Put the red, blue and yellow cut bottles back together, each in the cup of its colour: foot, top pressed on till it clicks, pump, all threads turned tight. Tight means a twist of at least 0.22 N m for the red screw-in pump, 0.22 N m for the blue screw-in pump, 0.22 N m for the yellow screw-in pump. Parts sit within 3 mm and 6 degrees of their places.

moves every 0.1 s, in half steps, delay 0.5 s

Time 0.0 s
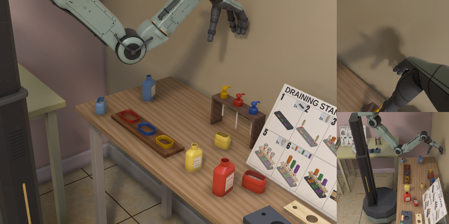C530 R550658681500600500573500569115t519487648i527625649m505626650r484626645e467654635

hold
B495500500
B484500500
B470500500
B461500500
B460500500
B467500500
B480500500
B494500499
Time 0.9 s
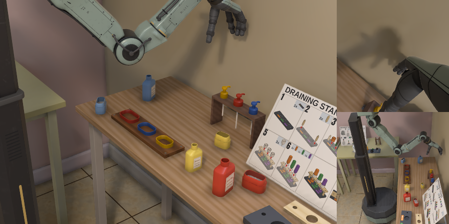C530 R547659679500600500573501569115t519487648i527625649m505626650r484626645e465654633

B502500495
B503500489
B502500482
B502500476
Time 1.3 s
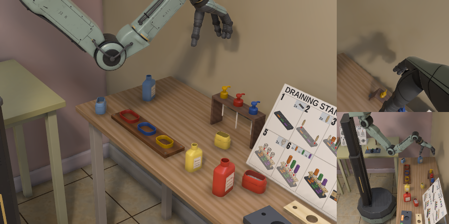C530 R534657666501600501573499569115t519487648i527625649m505626650r484626645e453654622

R498496495 B503500471
B504500466
R504504502 B505500461
B506500456
